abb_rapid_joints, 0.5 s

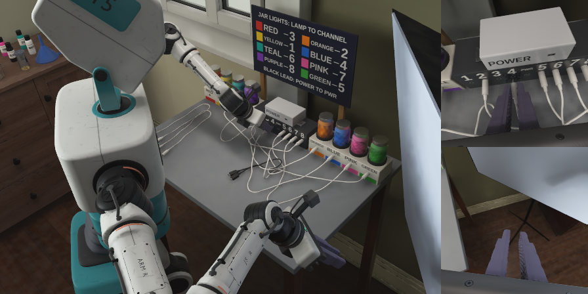R joints 106 88 -111 134 55 -60 -124, 471 -350 952, 65 0 -76, 0 -100 0, 17. L joints 96 50 -126 109 40 -66 -71, 553 332 824, 55 30 -78, 48 -88 0, 10. Torso joints 343. Base. Camera 120 -908 1801, 16 77 -62, 96 -27 -9
T_ROB_R: MoveAbsJ [106.2,88.0,-110.5,133.7,55.1,-60.2,-124.3], vmax, fine, tool0;
T_ROB_R: g_MoveTo 16.7;
T_ROB_L: MoveAbsJ [96.4,49.8,-125.5,108.9,40.1,-65.6,-71.3], vmax, fine, tool0;
T_ROB_L: g_MoveTo 10.4;
Set_torso [343.1];
Set_base [0.0,0.0,0.0];

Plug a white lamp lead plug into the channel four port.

T_ROB_R: MoveAbsJ [106.2,87.8,-110.6,133.6,55.1,-60.2,-124.2], vmax, fine, tool0;
T_ROB_L: MoveAbsJ [96.2,49.7,-125.3,106.0,40.0,-63.7,-72.8], vmax, fine, tool0;
T_ROB_L: g_MoveTo 0.0;
Set_base [0.1,0.0,0.0];
